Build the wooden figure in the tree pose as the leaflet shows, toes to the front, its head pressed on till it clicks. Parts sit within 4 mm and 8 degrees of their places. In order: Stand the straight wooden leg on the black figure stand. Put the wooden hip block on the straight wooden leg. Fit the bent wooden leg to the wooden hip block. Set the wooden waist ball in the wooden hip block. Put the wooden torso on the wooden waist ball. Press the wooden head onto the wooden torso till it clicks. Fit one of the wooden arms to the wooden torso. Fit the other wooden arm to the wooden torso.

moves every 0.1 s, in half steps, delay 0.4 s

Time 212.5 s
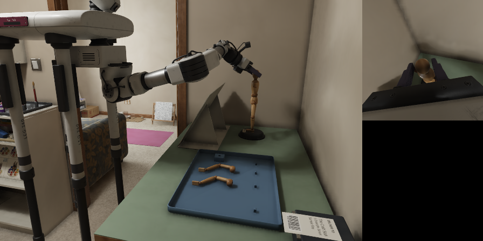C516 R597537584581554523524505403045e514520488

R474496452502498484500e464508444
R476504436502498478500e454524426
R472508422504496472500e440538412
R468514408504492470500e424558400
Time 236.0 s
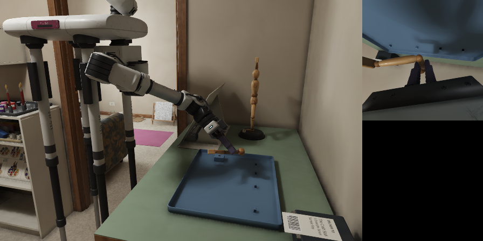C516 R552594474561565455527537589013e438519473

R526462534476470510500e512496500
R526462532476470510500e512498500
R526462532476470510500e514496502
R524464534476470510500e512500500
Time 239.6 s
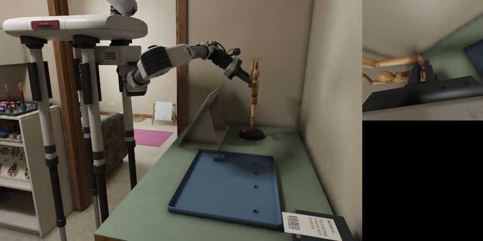C516 R583541553581559496466541415013e482514481

hold
R512492518e528510510
R524486536e556520522
R534486550498500500500e566508533
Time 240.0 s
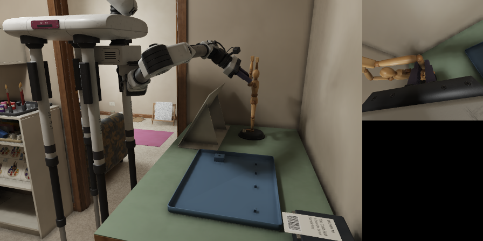C516 R582540554581559497469538413013e483513482

R536488552
R532492548
R524498538
R514502520
R504502508500500498500
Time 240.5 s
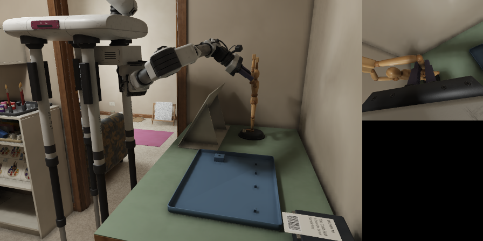C516 R587538560581559496469538413013e491515485

hold
hold
hold
R500502498
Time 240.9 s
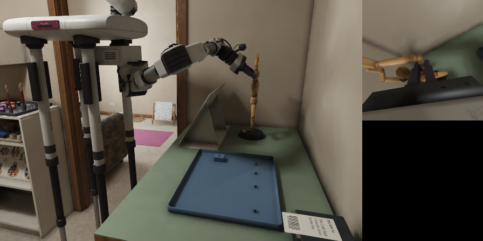C516 R592537568581558496469537413013e499514491

R500504498502502500500
R500508498
R500510500500500500500
R500510500
R500508500
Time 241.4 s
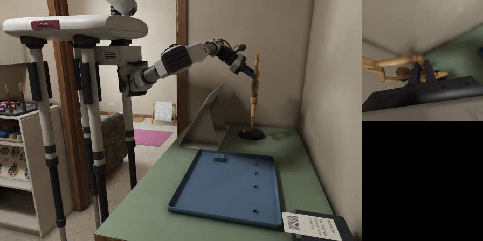C516 R592538568581558496469538413013e499514491

R500506500
hold
hold
hold
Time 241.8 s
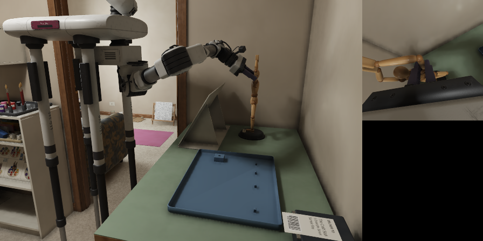C516 R592540568582558496468538413013e500515491

R500510502
R500520502
R500518502
hold
hold
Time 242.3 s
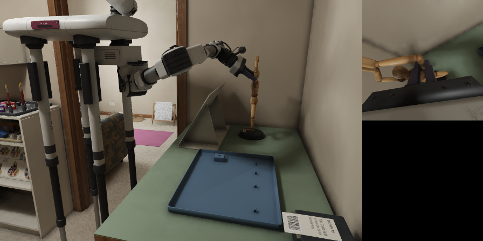C516 R592540568581558496468538413013e500515491

hold
R500502500500500500512
hold
hold
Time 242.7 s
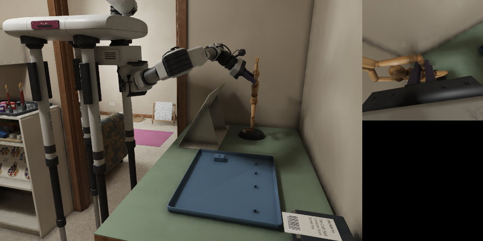C516 R592543568582558496468538413013e500516491

hold
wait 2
R498496500
R484486500
R466476500500500500506
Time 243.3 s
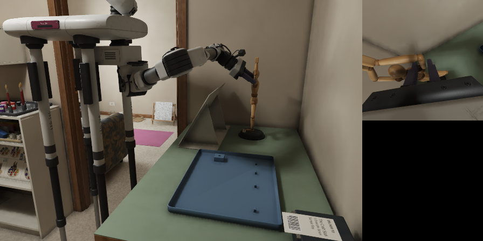C516 R592543568582558496468538413025e500516491

R454470498
R452474492500500500513e468480486
R456482480
R456488468500500500521
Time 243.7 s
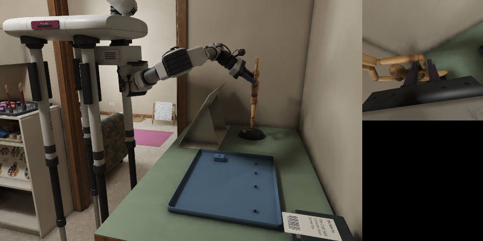C516 R591542568581558496468538413025e500516491

R450494452
R444496440500500502520
R442498434
R444498438500500500510
